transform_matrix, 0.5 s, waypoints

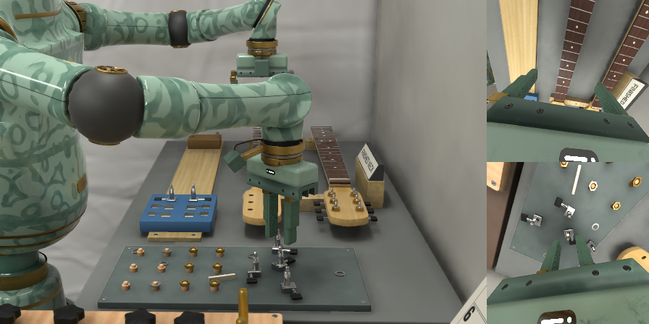R 532 -233 65, 0 0 -100, -71 71 0, 30. L 502 252 163, 0 -1 -100, 100 0 0, 110. Base. Camera 502 -1183 469, -3 96 -29, 100 3 -1
right matrix: -0.706 -0.709 0.000 0.532 -0.709 0.706 0.001 -0.233 -0.001 0.000 -1.000 0.065; gripper: 0.030
left matrix: 0.004 1.000 0.005 0.502 1.000 -0.004 -0.005 0.252 -0.005 0.005 -1.000 0.163; gripper: 0.110
base: 0.000 0.000 0.000

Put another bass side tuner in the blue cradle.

right matrix: -0.706 -0.709 0.001 0.531 -0.709 0.706 0.001 -0.234 -0.001 0.000 -1.000 0.031
left matrix: 0.004 1.000 0.005 0.501 1.000 -0.004 -0.005 0.252 -0.005 0.005 -1.000 0.164
